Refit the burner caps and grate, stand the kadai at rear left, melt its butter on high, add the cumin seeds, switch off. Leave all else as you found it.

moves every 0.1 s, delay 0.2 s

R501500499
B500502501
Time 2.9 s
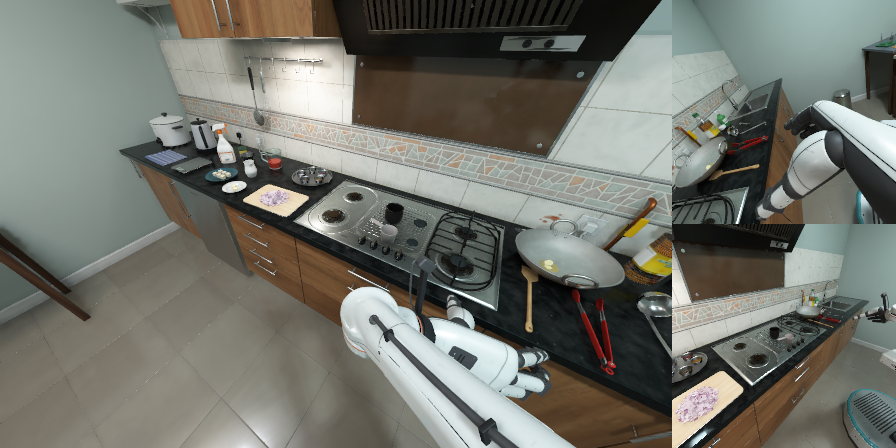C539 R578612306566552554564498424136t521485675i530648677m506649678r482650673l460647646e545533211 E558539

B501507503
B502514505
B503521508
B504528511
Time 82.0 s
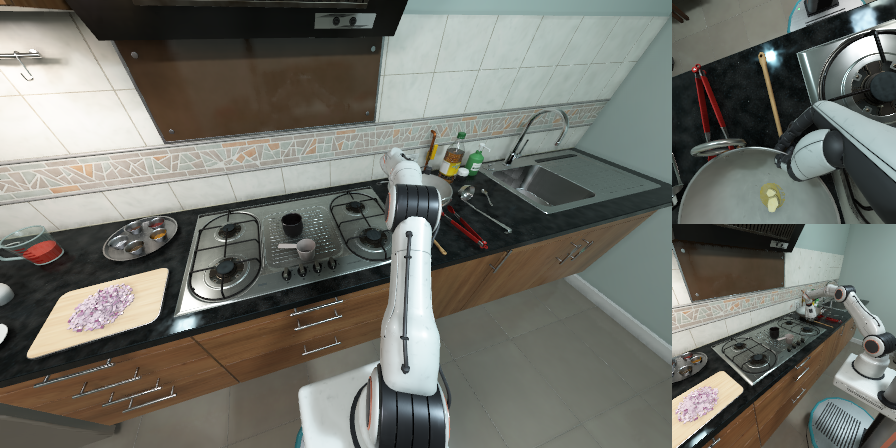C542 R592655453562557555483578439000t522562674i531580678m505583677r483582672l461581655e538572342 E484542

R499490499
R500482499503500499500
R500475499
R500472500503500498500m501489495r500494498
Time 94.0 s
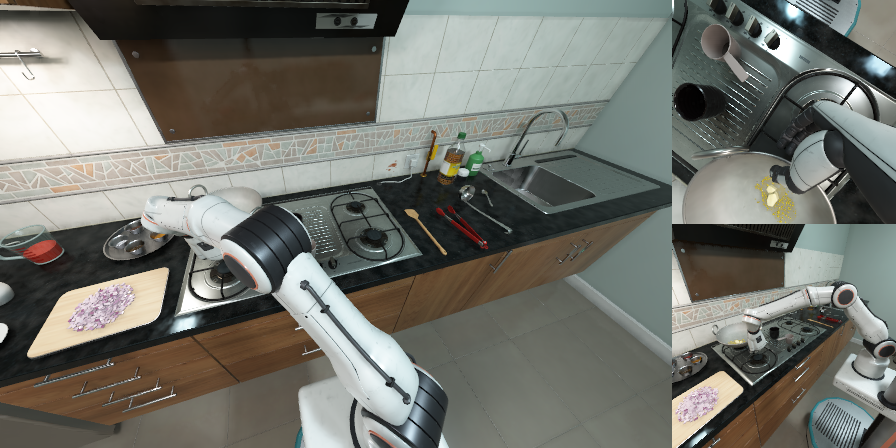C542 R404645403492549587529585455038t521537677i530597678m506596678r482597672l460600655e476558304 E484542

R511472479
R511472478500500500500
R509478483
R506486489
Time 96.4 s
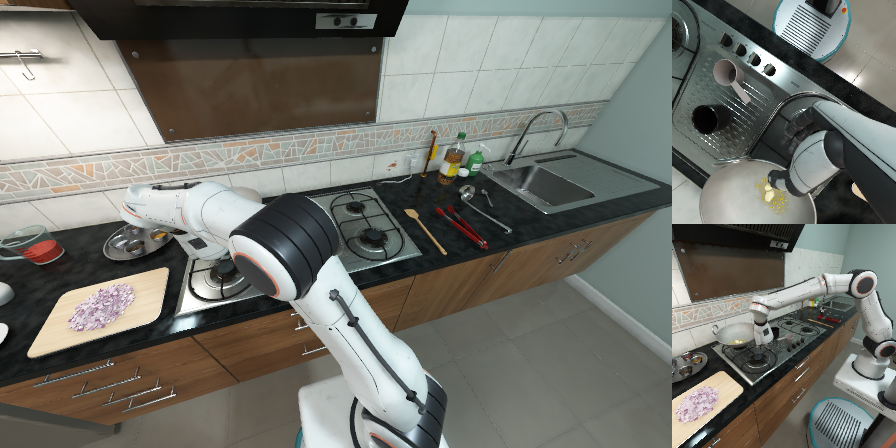C542 R409631391492549587529584455064t521513679i527625681m505573654r483577657l465587650e485548296 E484542

Rt500478496i496517496r502488448l503476446
Rm500499485r501498477l502496464
Rt500497499m499500494l501500488
Rr500500497l501500497
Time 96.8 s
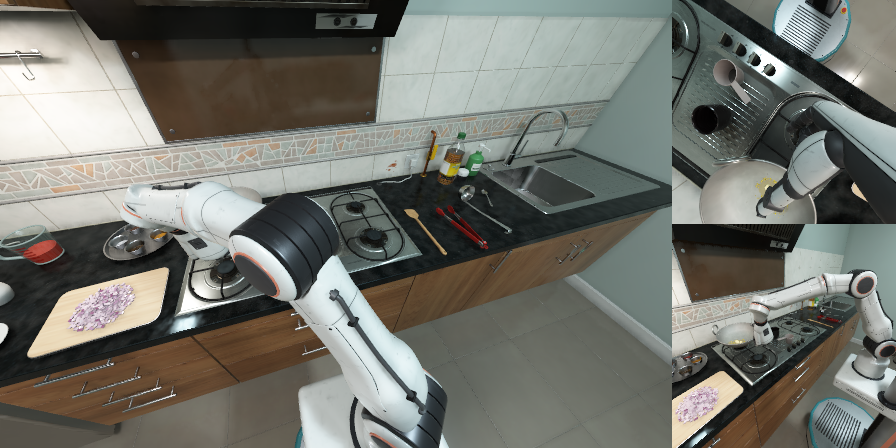C542 R409631391492549587529584455099t521485675i522648676m509562609r486556598l470554591e485548296 E484542

R502493500t500510502i500495502r500502495l500501496
R502481500500501501500t500516502i500490502
R504471500501506503500t500515501i500488502
R507468499502513505500t500510499i500492499
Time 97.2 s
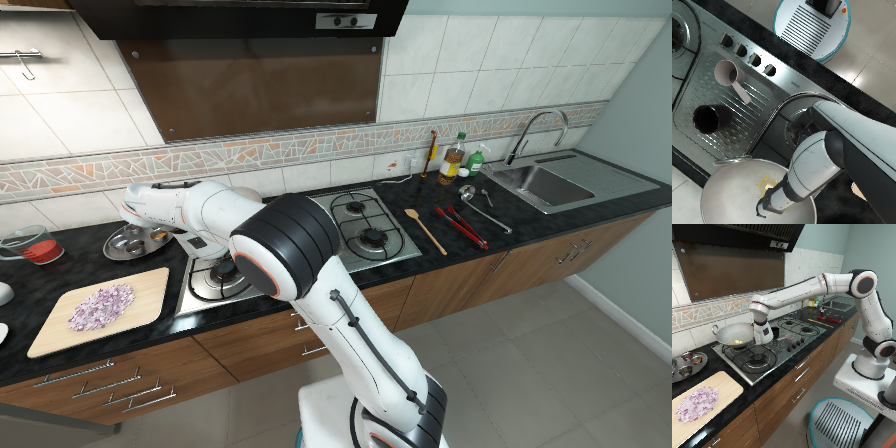C542 R410628391492549587528585455085t522494677i522641679m508562606r486557594l470555585e485548295 E484542

R508474499503519507500t500509500i500498498
R509482499503521508500t500512500i500499498
R509491499503521508500t500512500i500494499
R509496499504520508500t500510500i500490500
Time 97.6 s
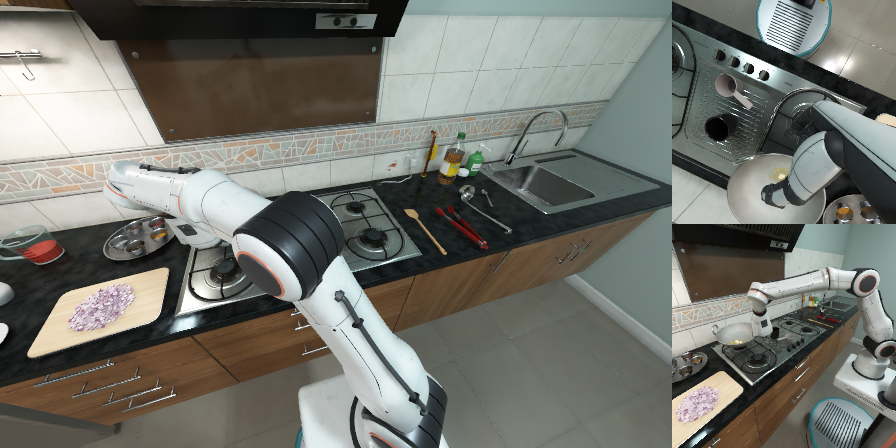C542 R413617391509547588508588453066t522509677i522631679m508562606r486557594l470555585e486547295 E484542

R509499499504520508500t500509500i500490500
R510499499504521508500t500509500i500489500
R510499500504521508500t500508500i500490500
R509499500504520508500t500508500i500489500
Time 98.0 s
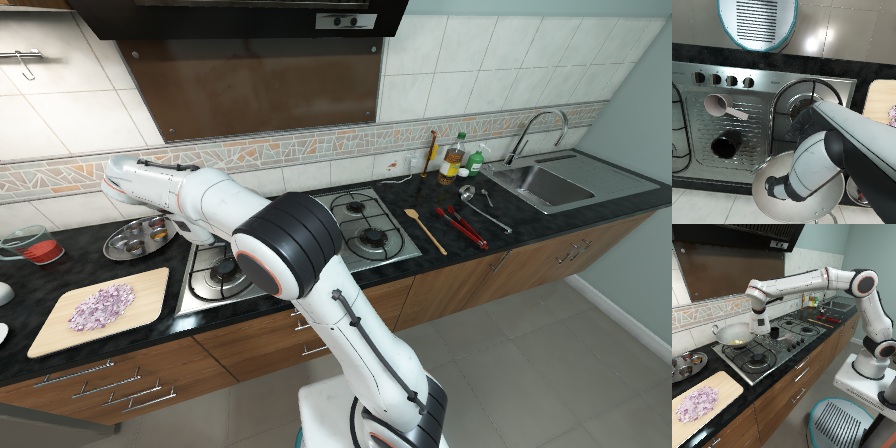C542 R419616390534544583480590461044t522523677i522616678m508562606r486557594l470555585e485548296 E484542

R509499500504519508500t500508500i500488500
R509498499504519508500t500507500i500487500
R509498500504520509500t500503499i500495499m500500499
R509499500504520509500t500500499i500497500m501500500
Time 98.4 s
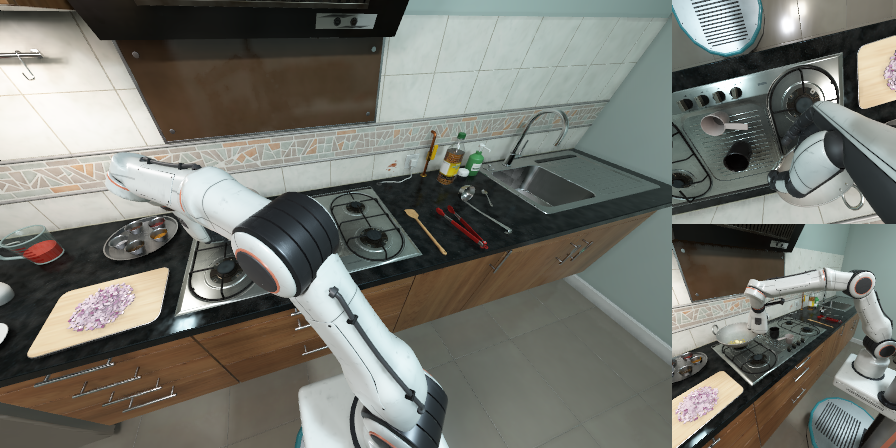C542 R423616390552545573459588475028t522533677i522601679m508562606r486557594l470555585e485549297 E484542

R510499500505520508500t500501499i500496499
R510498501505520508500t500508499i500489498m500500497r500500497l501501497
R510498501505520508500t500501501i499499500m499500500r499500500l501500500
R510499501504520508500t500503500i500496500m500500499r499500500l500500499
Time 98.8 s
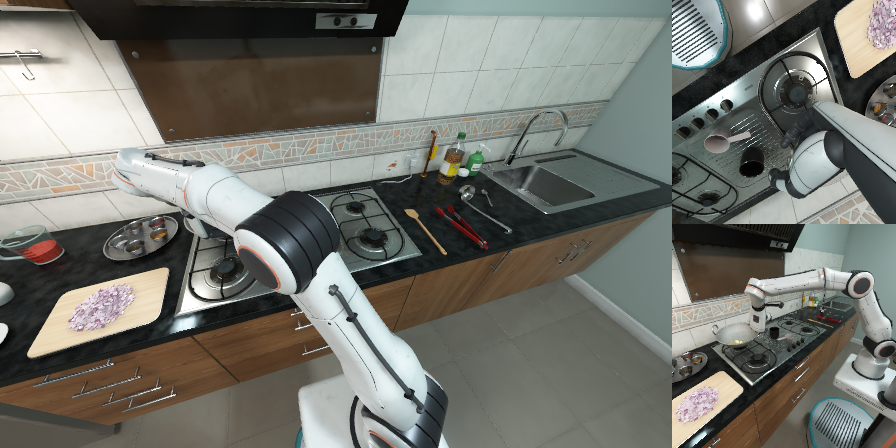C542 R427616390565547560445583494022t522535676i522596677m509562604r486557593l470556584e485549299 E484542

R510499501504520508500t499497501i499504501m500500502r500500502l500500501
R510498501505519508500t500498500
R511497501506520508500
R511497501505520508500t500499500
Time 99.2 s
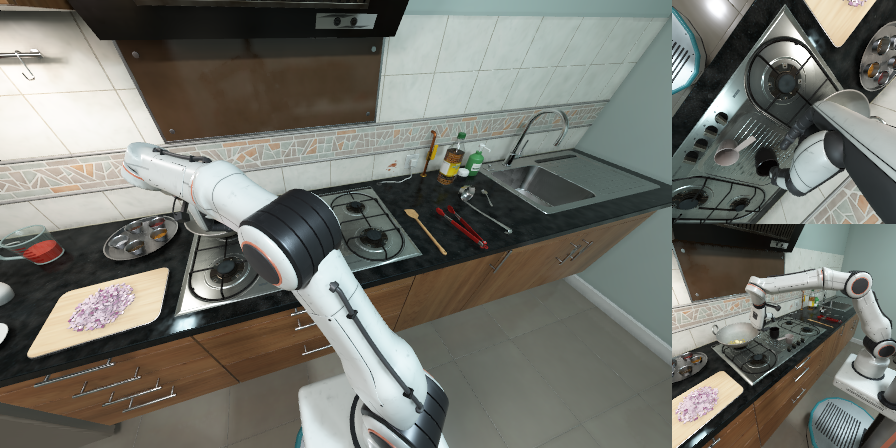C542 R431616389574553541437576517023t521535676i522598678m509562605r486557594l470556584e486549300 E484542

R511498501505520508500
R511498501505520508500
R511498501505519508500
R511497501506519507500
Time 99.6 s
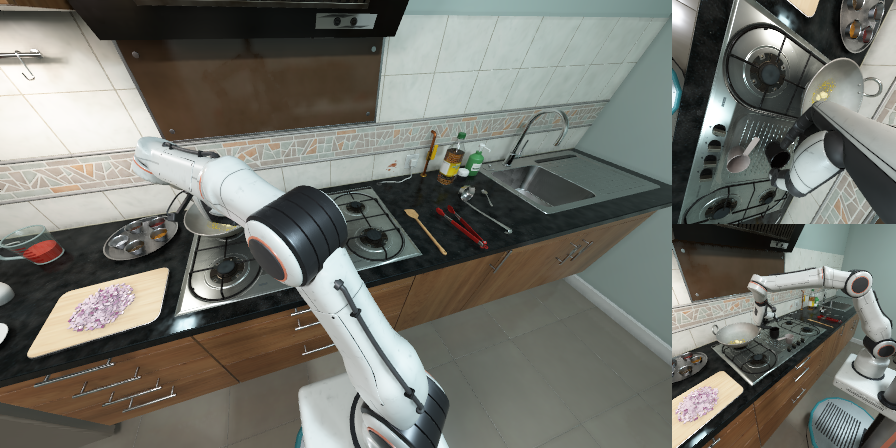C542 R436616389577560522437566542025t521534676i521598678m509562605r486557594l470556584e488549301 E484542

R512497501506520507500
R512498501505520507500
R513498501505520507500
R513498501506520507500
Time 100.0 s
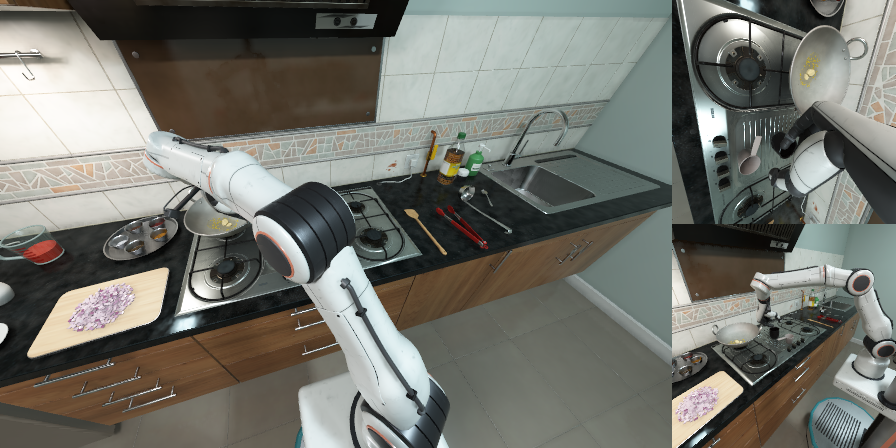C542 R441616389573568502449553568025t521534676i521598678m509562605r486557594l470556584e490547301 E484542

R512498501506520506500
R513498500506519506500
R513498500506519506500
R513497500507520506500
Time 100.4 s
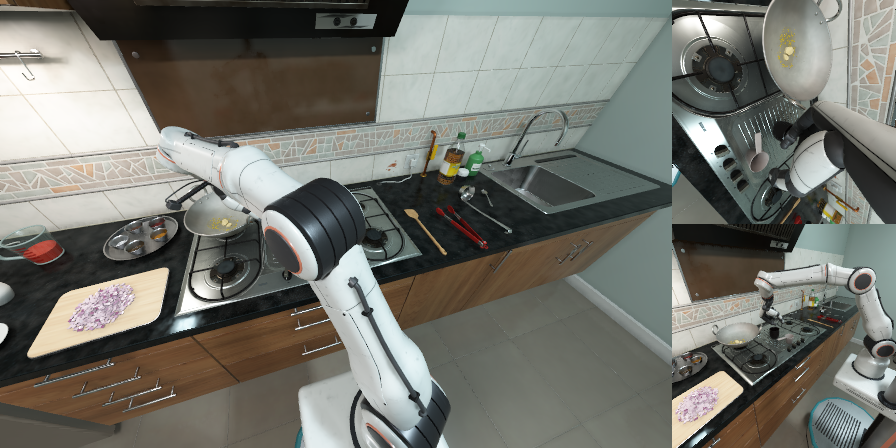C542 R445616388564576487467542585025t521534676i521598678m509562605r486557594l470556584e493546301 E484542

R514498500507520506500
R514498500506520506500
R514497500506520506500
R513498499507520506500
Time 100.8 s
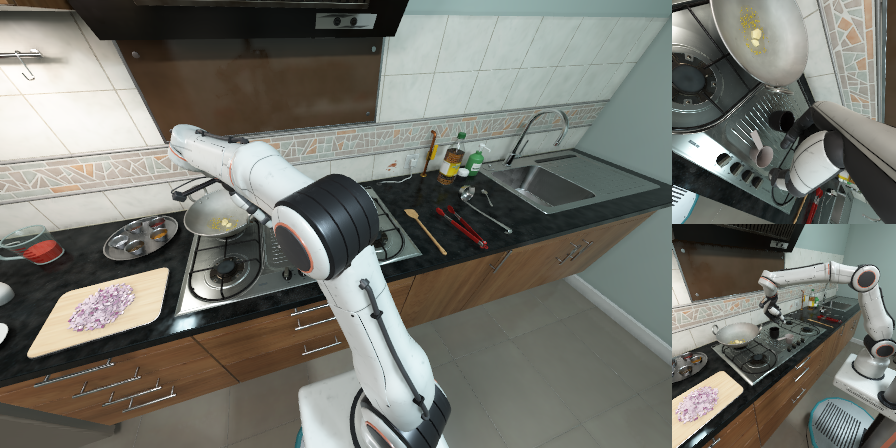C542 R450616388552582478489532594025t521534676i521598678m509562605r486557594l470556584e497544299 E484542

R514499499507519505500
R515498499507520505500
R514498499507520505500
R514498498508519505500
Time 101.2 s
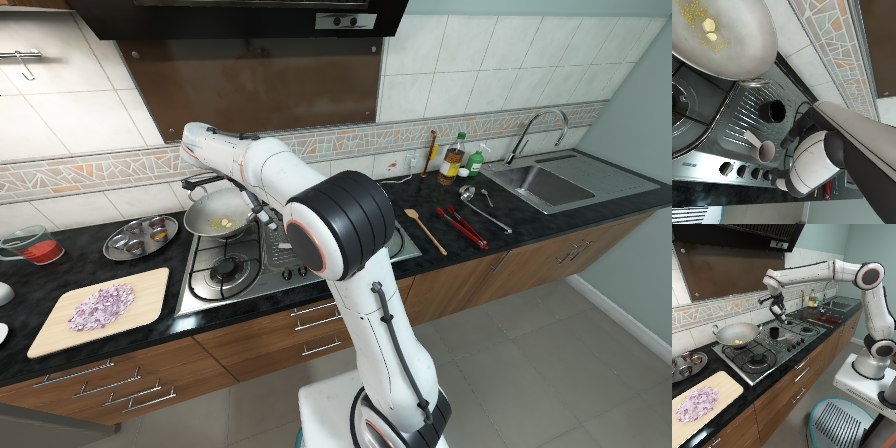C542 R455616388535590473519521596025t521534676i521598678m509562605r486557594l470556584e501542298 E484542

R515498497508519505500
R515498497508520505500
R515498498508520505500
R514499497508520504500
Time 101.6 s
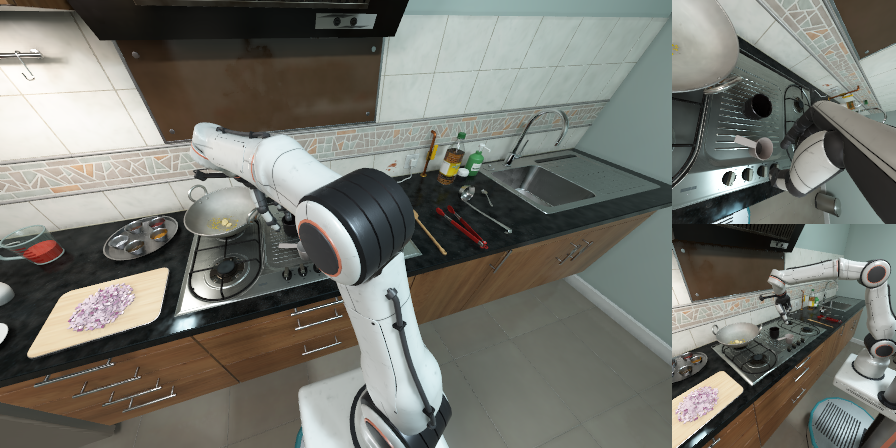C542 R460616387519595477546512588025t521534676i521598678m509562605r486557594l470556584e505539294 E484542

R514499497508520504500
R514501497509519504500
R515502497509519504500
R515504496509519504500
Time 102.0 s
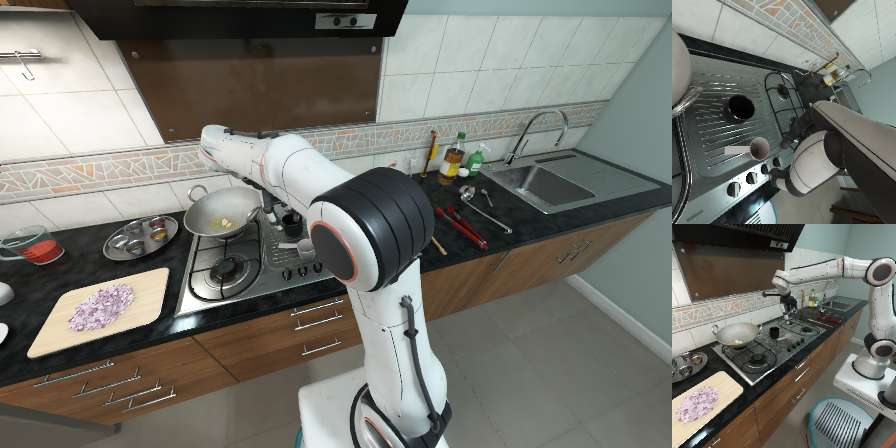C542 R464616387507599485567507574025t521534676i521598678m509562605r486557594l470556584e508538291 E484542

R514507496509520504500
R514510496510519503500
R514517495510519503500
R514525495510519503500
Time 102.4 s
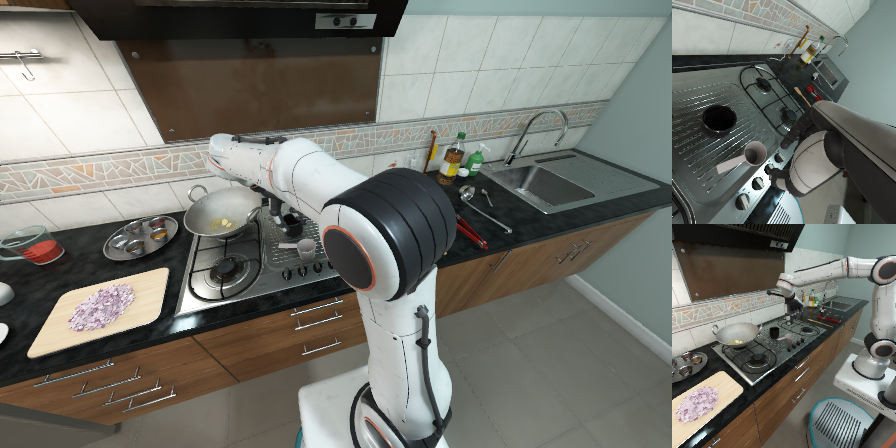C542 R469620386498600498585502552025t521534676i521598678m509562605r486557594l470556584e511536289 E484542

R512536495509517503500
R509546496507512502500
R505542497504507502500
R502529498
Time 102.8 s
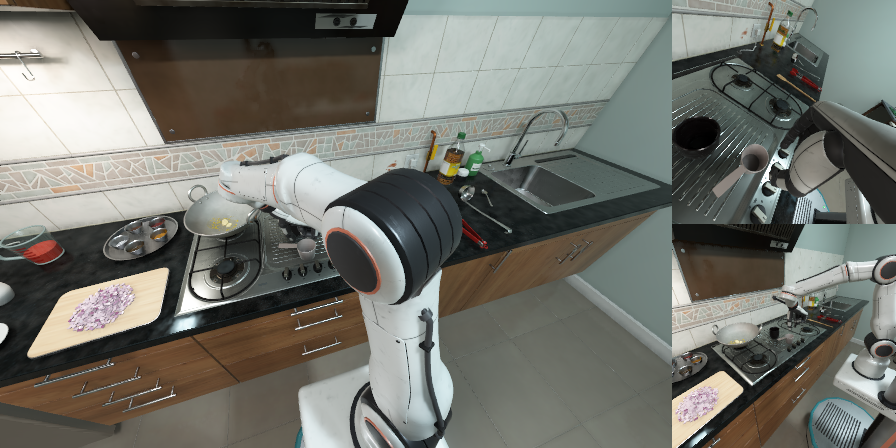C542 R473635385495599513595501530025t521534676i521598678m509562605r486557594l470556584e510536289 E484542

R502514499500501500500
R501504499
R501499499
hold
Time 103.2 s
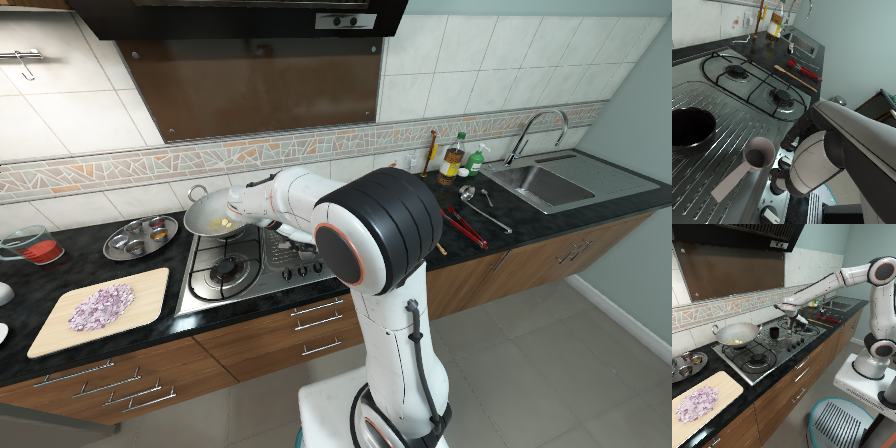C542 R474644385495599514596501527025t521534676i521598678m509562605r486557594l470556584e508537291 E484542

hold
R503506498
R504514497
R505520497
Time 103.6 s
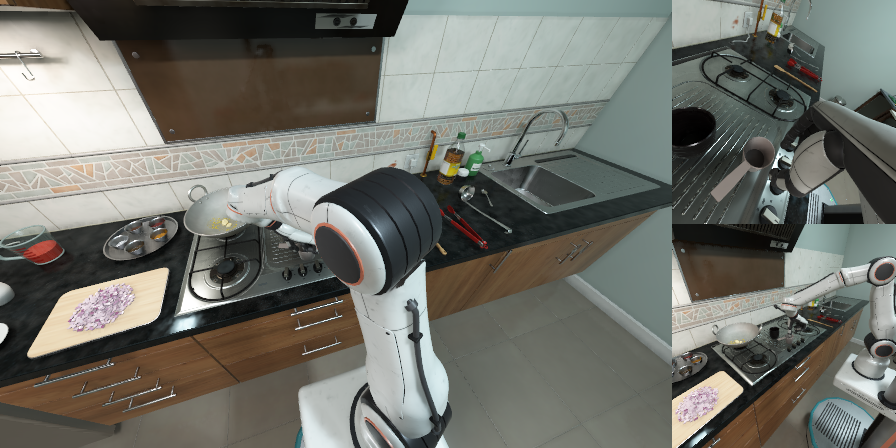C542 R474645384495599514596501528025t521534676i521598678m509562605r486557594l470556584e508537291 E484542

R504520499500501501500
R502520500
R501518501
R500516502
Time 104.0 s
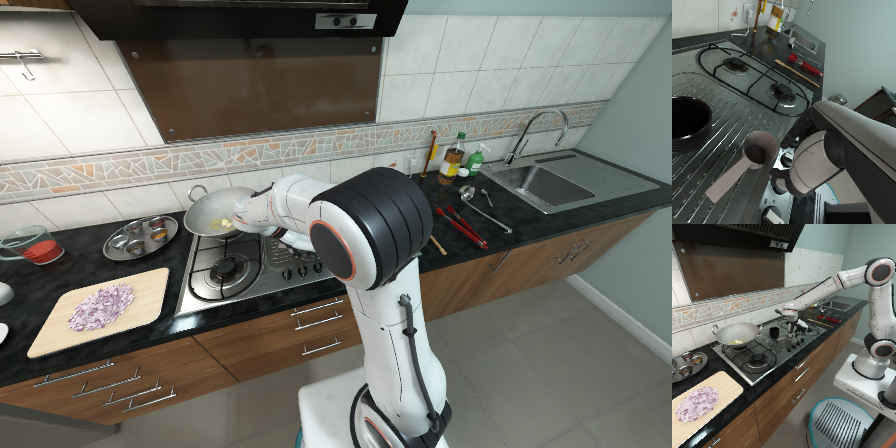C542 R475655384494599514596502527025t521534676i521598678m509562605r486557594l470556584e506539294 E484542

R500513504
R499508506
R498504507
R498501508
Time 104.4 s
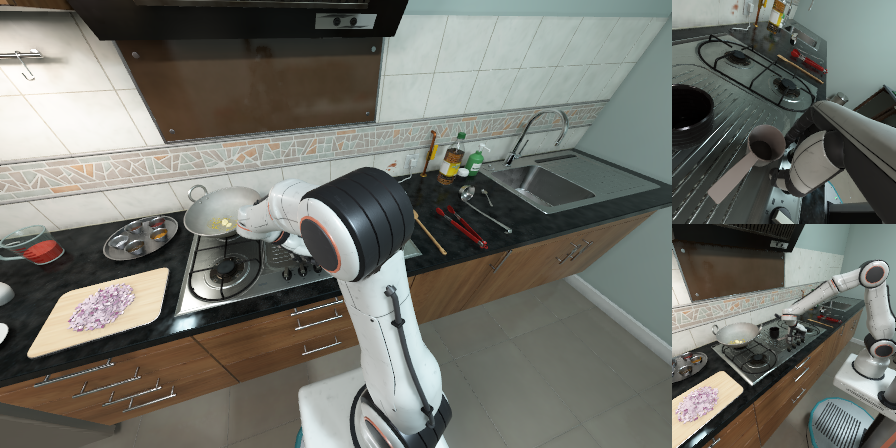C542 R474660386494599514596502527025t521534676i521598678m509562605r486557594l470556584e503541297 E484542

R499500508
R499499508
R499499507
R498499507
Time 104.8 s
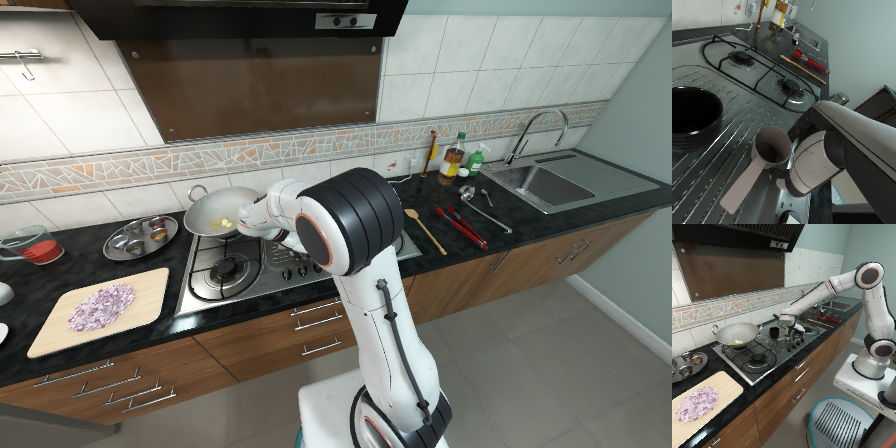C542 R473660389494599514596502527025t521534676i521598678m509562605r486557594l470556584e502542300 E484542

R499499506
R500500503
hold
hold
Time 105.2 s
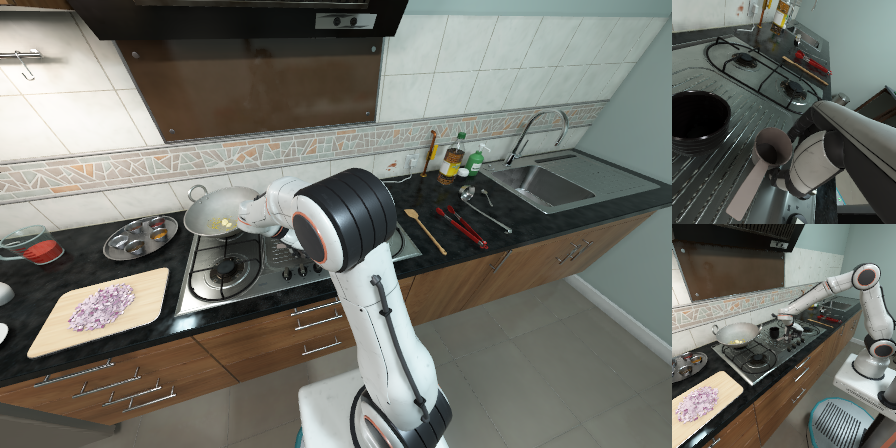C542 R472660392494599514596502527025t521534676i521598678m509562605r486557594l470556584e501543301 E484542

hold
R503495493
R505489487
R504479484497500499500
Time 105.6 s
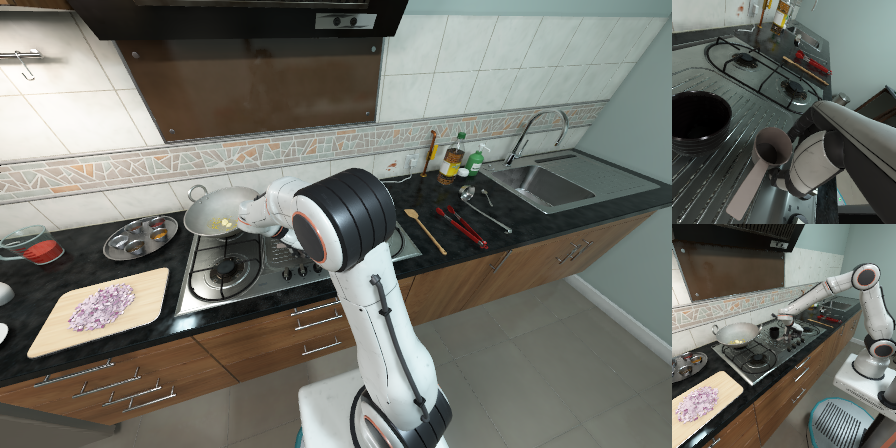C542 R473660391494599514596502527025t521534676i521598678m509562605r486557594l470556584e501542300 E484542

R502472484493500497500
R498475482488500496500
R495483479485500496500
R493492478485500496500
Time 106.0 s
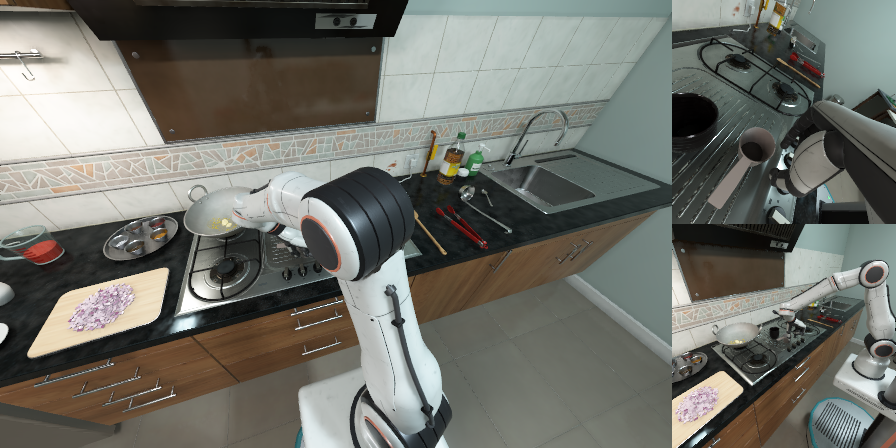C542 R473650384497600505596501527025t521534676i521598678m509562605r486557594l470556584e504540297 E484542

R493496479486499496500
R496499485490499498500
R498499491494500499500
R500499495
